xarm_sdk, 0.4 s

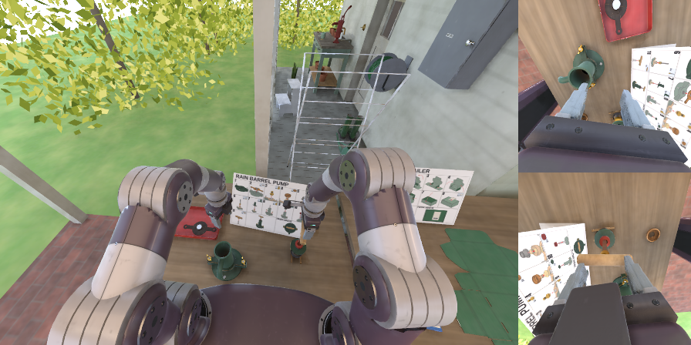R 393 -144 276, 0 0 -100, -100 -5 0, 70. L 392 184 301, 0 0 -100, 91 -41 0, 60. Base. Camera 22 7 959, 69 6 -72, 9 -100 0
right.set_servo_cartesian([393.4, -144.1, 275.8, 180.0, 0.0, -87.0])
right.set_gripper_position(633)
left.set_servo_cartesian([391.8, 183.9, 300.5, 179.8, -0.2, 65.7])
left.set_gripper_position(539)
base.move(0.0, 0.0, 0.0)

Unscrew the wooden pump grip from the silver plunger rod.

right.set_servo_cartesian([393.4, -144.1, 268.5, 180.2, 0.2, -139.6])
base.move(0.1, 0.0, 0.0)
